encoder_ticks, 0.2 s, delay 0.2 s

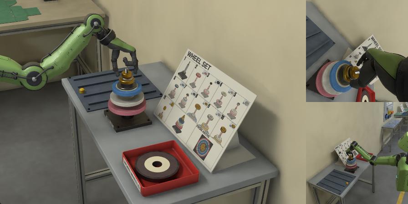R joints 58 30 70 -94 -4, 640 -486 205, -12 -28 -95, 92 -39 0, 35, tips 15 13 124, 15 81 126, 6 44 74, -10 40 66. Torso joints 628. Base. Camera -304 -1609 930, 60 62 -50, 73 -69 2
2708,2391,2845,982,2000,35,15,13,124,15,81,126,6,44,74,-10,40,66,628,0,0,2048

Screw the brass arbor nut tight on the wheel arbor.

2708,2391,2845,982,2001,6,15,26,124,15,66,126,7,44,74,-10,41,65,628,0,0,2048
